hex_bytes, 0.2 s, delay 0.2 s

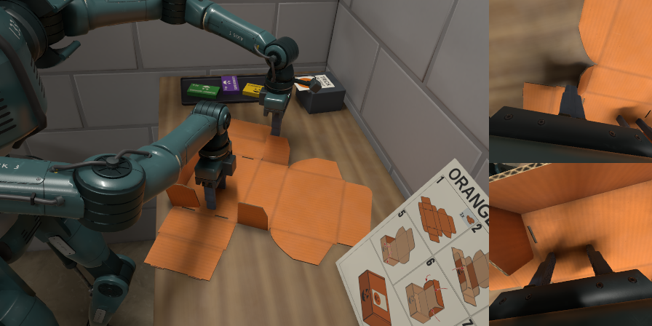R -39 645 634, 4 100 -1, 28 0 96, 59. L 104 593 813, 3 100 -5, -28 -4 -96, 0. Base. Camera 660, 3 65 76, 100 -4 0

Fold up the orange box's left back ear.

80080080080080080075C7FA90C81D7AC808801FFF800800800
